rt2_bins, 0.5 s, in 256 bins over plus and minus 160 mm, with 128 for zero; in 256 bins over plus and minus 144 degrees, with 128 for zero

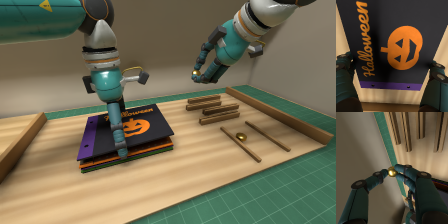R 533 -234 152, 72 14 -68, -69 22 -69, 14, tips 0 -17 145, 12 13 145, -12 16 146. L 487 -5 43, 2 -4 -100, -100 -2 -1, 126, tips 0 85 139, 12 -84 140, -12 -84 140. Base. Head -19 30. Camera 193 -29 246, 82 -28 -50, -32 -95 0

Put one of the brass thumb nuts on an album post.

0 128 128 128 128 128 128 255 128 128 128 128 128 128 128 128 128 128 128 124 128 128 128 0 128 128 128 128 128 128 128 129 128 128 128 128 128 128
